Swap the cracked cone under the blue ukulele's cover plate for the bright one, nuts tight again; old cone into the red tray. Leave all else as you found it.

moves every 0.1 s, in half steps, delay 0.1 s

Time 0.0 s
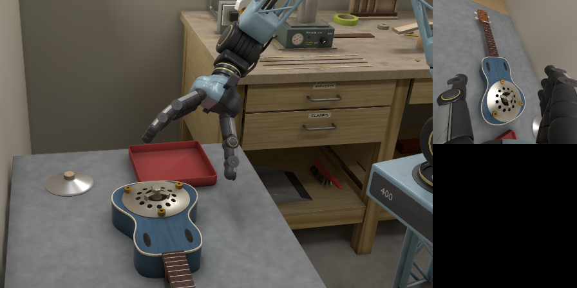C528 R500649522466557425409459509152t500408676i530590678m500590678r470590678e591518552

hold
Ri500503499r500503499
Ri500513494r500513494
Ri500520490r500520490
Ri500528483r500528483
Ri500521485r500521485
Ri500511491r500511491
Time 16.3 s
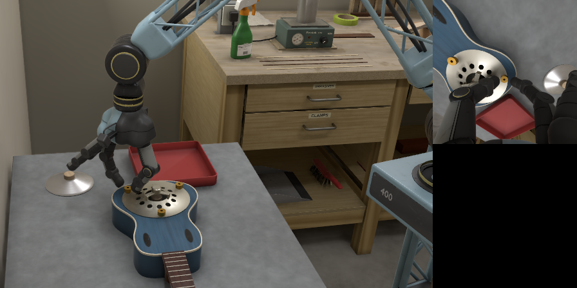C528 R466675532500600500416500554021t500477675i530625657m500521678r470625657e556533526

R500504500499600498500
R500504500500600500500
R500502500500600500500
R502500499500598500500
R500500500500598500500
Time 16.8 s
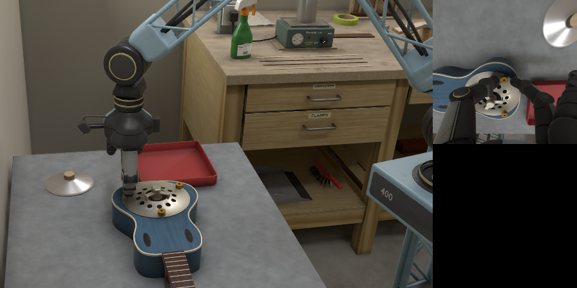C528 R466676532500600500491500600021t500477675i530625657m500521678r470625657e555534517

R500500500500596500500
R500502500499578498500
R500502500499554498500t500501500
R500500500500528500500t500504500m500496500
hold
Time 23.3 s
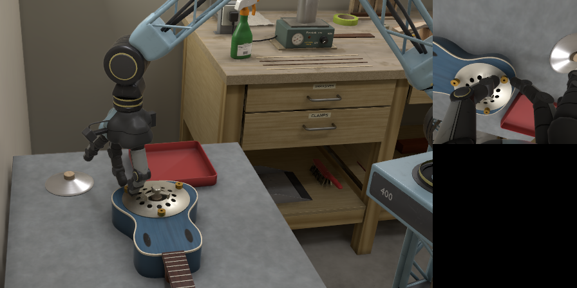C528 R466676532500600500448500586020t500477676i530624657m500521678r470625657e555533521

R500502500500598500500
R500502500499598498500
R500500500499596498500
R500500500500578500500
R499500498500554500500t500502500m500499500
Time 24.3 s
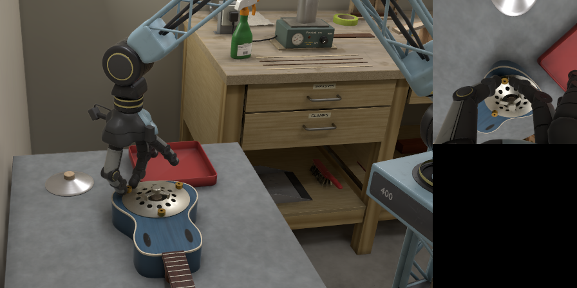C528 R466676532500600500557500582013t500481677i530624657m500517678r470625657e554535507

R502500499t500505498i500493506m500494498r500493506
Rt500506498i500493506m500493498r500493506
R500500500500496500500i500492506m500494498r500492506
R500500500500476500500i500492506r500492506
R500500500502452499500i500492506r500492506
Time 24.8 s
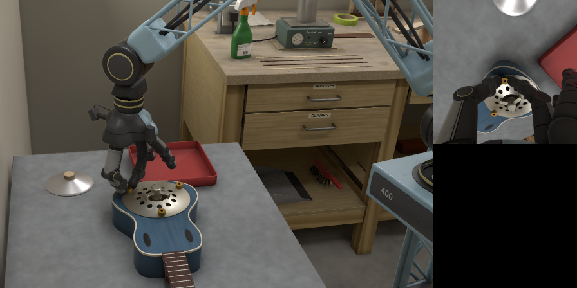C528 R466676532500600500555500584010t500482676i530616664m500516678r470616664e554535507

R500502500502428499500i500492505r500492505
R500502500500412500500i500493504r500492505e503496543
R500502500500404500500
R501500502501402502500i500494503r500494503
R500500500501402502500
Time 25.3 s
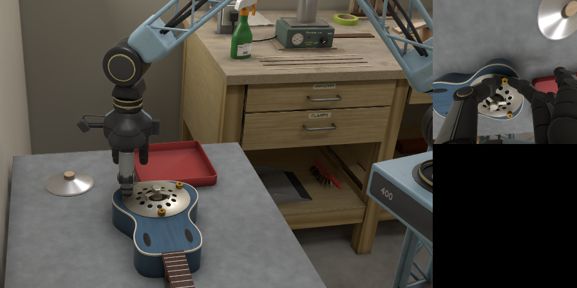C528 R466676532500600500486500599010t500482676i530605671m500516677r470605671e554534515

R501500502500404500500i500496502r500496502
R501502502500404500500
R500502500500402500500
R501502502500402500500e502504549
R498502501500402500500
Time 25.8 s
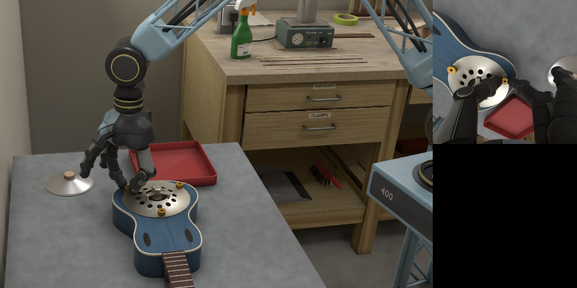C528 R466676532500600500415500552010t500482676i530601673m500516677r470600674e555533525

R498502501500402500500
R498502501501402502500
R500502500501404502500
R500502500500404500500
R500502500500402500500
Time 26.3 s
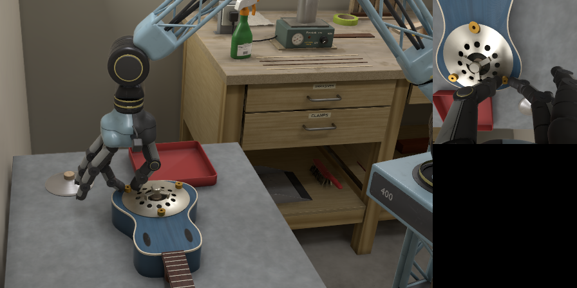C528 R466676532500600500405500468010t500482676i530601673m500516677r470600674e556534536

R500500500500402500500
R500500500500402500500
R500502500500402500500e500514549
R500500500501402502500
R500500500501406502500
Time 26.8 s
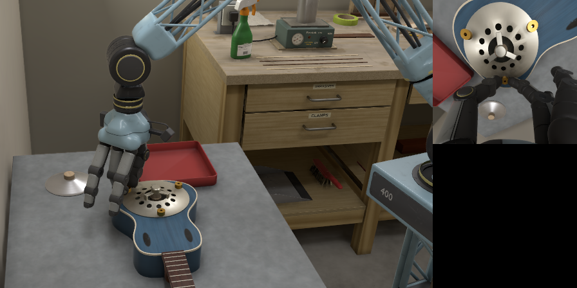C528 R466676532500600500465500406010t500483676i530601673m500516677r470600674e557537547

R499500498500416500500
R500502500500430500500
R500502500500458500500
R502500499500484500500
hold
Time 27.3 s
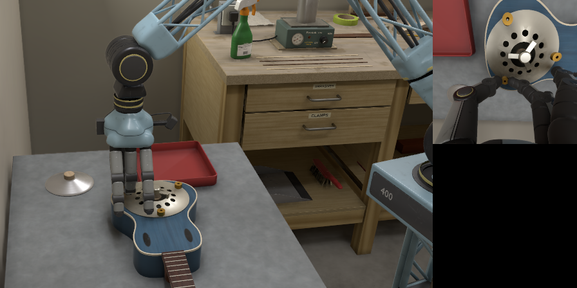C528 R466676532500600500524500403010t500482676i530601673m500516677r470600674e557540556

hold
Rt500504499m500496499
R499498498t500501500m500499500
Rt500499500m500501500
R500498500500504500500
R500500500500524500500t500499500m500501500
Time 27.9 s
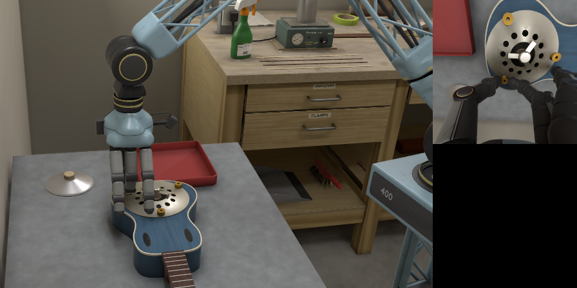C528 R466676532500600500524500403012t500481676i530601673m500517678r470600674e557540556

R500500500500548500500m500501500
R499500498500574500500t500497500m500503500e499490473
R498500499500592500500
R498500501498600499500t500497499m500502500
R500498500498600499500i500507496r500507496
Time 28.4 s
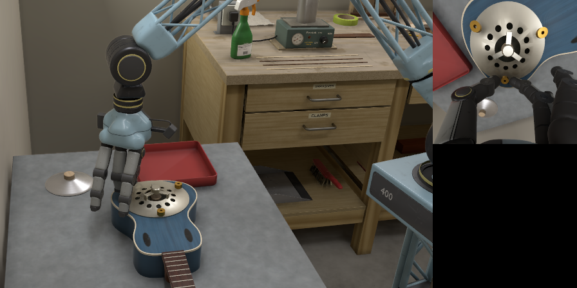C528 R466676532500600500466500406018t500479676i530601673m500520678r470600674e557538550

R500498500500600500500i500514491r500515491
R500498500500598500500t500499500i500516490r500516490
R500498500500598500500i500513491m500501500r500515489
R501496502499600498500i500510493r500510492
R500498500499600498500i500507494r500507494
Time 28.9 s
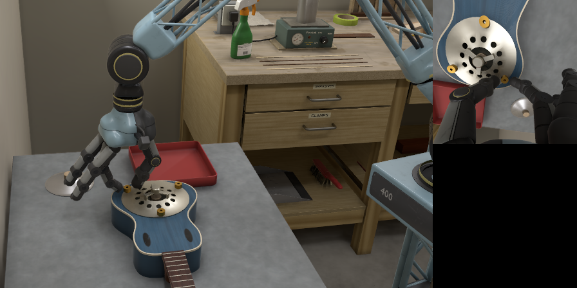C528 R466675532500600500405500468020t500477676i530618662m500521678r470619662e556534538

R500500500499600498500i500505496r500504496
R500500500500600500500e499496463
R500500500500600500500i500504496r500502499
R502502499500598500500i500502498
R500502500499598498500
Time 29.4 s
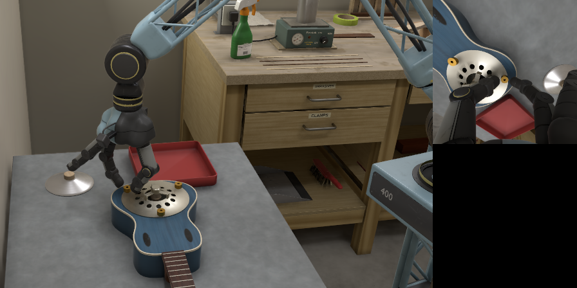C528 R466675532500600500416500555020t500477676i530623658m500521678r470625656e556533528

R500502500499600498500i500503497
R500502500500600500500
R502502499502598499500
R502500499502598499500e496502462
R500502500500600500500
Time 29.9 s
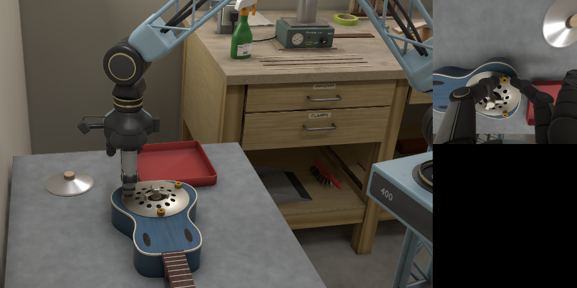C528 R466676532500600500491500600020t500477676i530622659m500521678r470625657e555534516

R501502502500596500500
R500500500499578498500
R499500498499554498500t500501500i500502498m500499500
R501500502500528500500t500504500m500496500
R500500500
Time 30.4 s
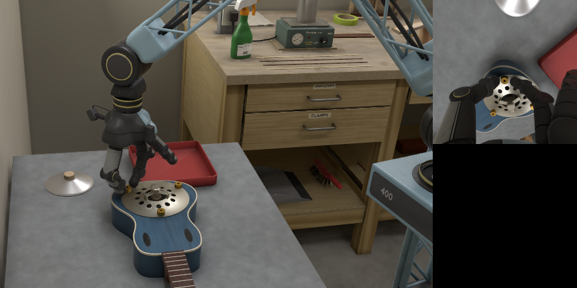C528 R466676532500600500556500583020t500477676i530622659m500521678r470625657e553535508

Rt500504500m500496500
Rt500501500
Rt500503499i500501499m500494498r500497502
Rt500504498i500496503m500493497r500493506
Rt500505499i500494505r500493506
R500500500500496500500i500494504m500494498r500492506
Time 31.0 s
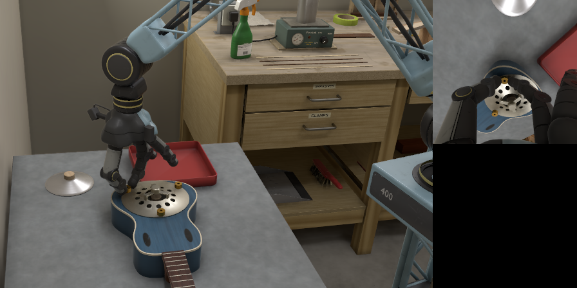C528 R466676532500600500557500582011t500481675i530619662m500516677r470622659e553535508

R500500500500476500500t500504499i500497502r500492506
R500500500500452500500i500498501r500492506
R500502500500428500500i500501499r500492505
R500502500501412502500r500493505
R500502500501404502500
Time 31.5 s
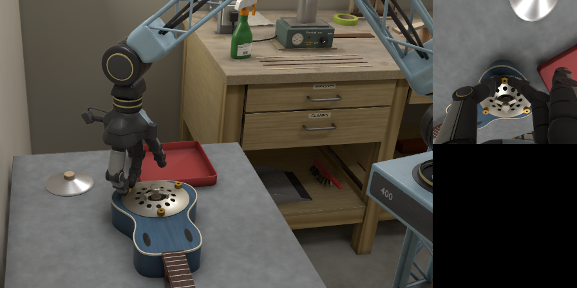C528 R466676532500600500529500596011t500482676i530607671m500516677r470610669e554534511

R500500500500402500500i500504497r500496502
R500500500500402500500r500499500
R500500500500402500500e504500547
R500500500501402502500r500497501
R500502500501404502500
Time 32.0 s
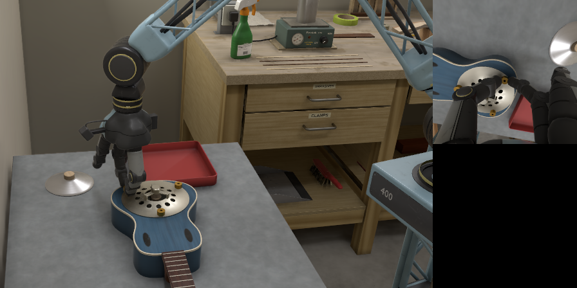C528 R466676532500600500445500584011t500482675i530606672m500516677r470605671e555533521

R500500500500404500500
R500502500500402500500
R500502500500402500500
R502500499501402502500
R500500500500402500500e502506547
